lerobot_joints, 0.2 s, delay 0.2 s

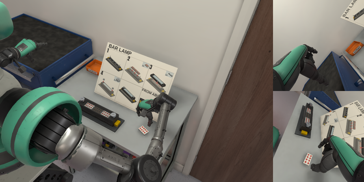R joints 26 48 -27 88 82 -71 -56, 469 -254 93, 0 -1 -100, 36 93 -1, 41, tips 15 8 124, 15 85 125, 6 44 74, -10 40 66, -21 39 59. L joints -29 29 24 134 21 -31 -1, 437 376 243, 65 23 -72, -76 19 -62, 69, tips 15 10 124, 15 -104 124, 6 -44 74, -10 -40 66, -21 -39 60. Torso joints 403. Base. Camera -199 -571 939, 65 36 -67, 52 -85 5
{"right_j1.pos": 25.5, "right_j2.pos": 47.8, "right_j3.pos": -27.4, "right_j4.pos": 88.4, "right_j5.pos": 82.1, "right_j6.pos": -70.8, "right_j7.pos": -56.2, "right_grip.pos": 43, "right_thumb_x.pos": 14.7, "right_thumb_y.pos": 8.2, "right_thumb_z.pos": 124.5, "right_index_x.pos": 15.3, "right_index_y.pos": 84.6, "right_index_z.pos": 125.3, "right_middle_x.pos": 6.3, "right_middle_y.pos": 43.5, "right_middle_z.pos": 73.8, "right_ring_x.pos": -9.9, "right_ring_y.pos": 40.1, "right_ring_z.pos": 65.8, "right_little_x.pos": -21.2, "right_little_y.pos": 38.6, "right_little_z.pos": 59.0, "left_j1.pos": -29.4, "left_j2.pos": 29.3, "left_j3.pos": 24.1, "left_j4.pos": 134.0, "left_j5.pos": 21.2, "left_j6.pos": -31.5, "left_j7.pos": -1.4, "left_grip.pos": 72, "left_thumb_x.pos": 15.2, "left_thumb_y.pos": 10.4, "left_thumb_z.pos": 123.6, "left_index_x.pos": 15.3, "left_index_y.pos": -103.5, "left_index_z.pos": 124.5, "left_middle_x.pos": 6.2, "left_middle_y.pos": -43.6, "left_middle_z.pos": 74.2, "left_ring_x.pos": -9.8, "left_ring_y.pos": -39.7, "left_ring_z.pos": 66.2, "left_little_x.pos": -21.3, "left_little_y.pos": -38.9, "left_little_z.pos": 59.7, "t1.pos": 402.7, "forward.pos": 0.0, "left.pos": 0.0, "turn_left.pos": 0.0}

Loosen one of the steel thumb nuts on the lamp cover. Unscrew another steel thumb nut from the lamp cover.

{"right_j1.pos": 19.4, "right_j2.pos": 49.8, "right_j3.pos": -26.5, "right_j4.pos": 98.9, "right_j5.pos": 72.2, "right_j6.pos": -62.2, "right_j7.pos": -34.5, "right_grip.pos": 36, "right_thumb_x.pos": 15.0, "right_thumb_y.pos": 12.0, "right_thumb_z.pos": 124.5, "right_index_x.pos": 15.0, "right_index_y.pos": 80.8, "right_index_z.pos": 125.3, "right_middle_x.pos": 6.3, "right_middle_y.pos": 43.4, "right_middle_z.pos": 73.2, "right_ring_x.pos": -9.9, "right_ring_y.pos": 40.1, "right_ring_z.pos": 65.9, "right_little_x.pos": -20.6, "right_little_y.pos": 38.8, "right_little_z.pos": 58.3, "left_j1.pos": -32.2, "left_j2.pos": 41.5, "left_j3.pos": 21.2, "left_j4.pos": 133.6, "left_j5.pos": 31.1, "left_j6.pos": -31.8, "left_j7.pos": -3.9, "left_grip.pos": 58, "left_thumb_x.pos": 15.2, "left_thumb_y.pos": 0.3, "left_thumb_z.pos": 125.5, "left_index_x.pos": 15.3, "left_index_y.pos": -94.3, "left_index_z.pos": 126.8, "left_middle_x.pos": 6.2, "left_middle_y.pos": -43.5, "left_middle_z.pos": 73.3, "left_ring_x.pos": -9.8, "left_ring_y.pos": -40.2, "left_ring_z.pos": 65.2, "left_little_x.pos": -21.3, "left_little_y.pos": -38.9, "left_little_z.pos": 58.3, "t1.pos": 402.7, "forward.pos": 0.0, "left.pos": 0.2, "turn_left.pos": 0.0}
